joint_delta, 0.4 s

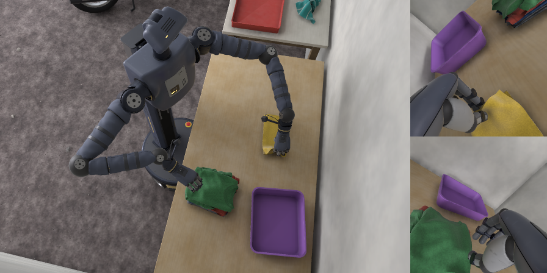R joints 49 82 -70 138 21 -48 68, 459 -253 972, 30 7 -95, 93 22 31, 20, tips 15 29 124, 21 65 126, 4 65 125, -13 64 121, -27 66 109. L joints 72 41 -93 74 98 -40 -30, 615 178 844, -2 2 -100, -57 82 3, 0, tips 14 -35 125, 22 -49 125, 5 -51 125, -13 -47 122, -27 -49 109. Torso joints 720. Base. Camera 837 -553 2382, -32 32 -89, 74 67 -2

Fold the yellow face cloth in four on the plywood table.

R499500500500498500501499t500499500i500500500m500500500r500500500l500500500 L504554515557516510489500t506464481i497520490m500510494r500499500l500500500 B500500500
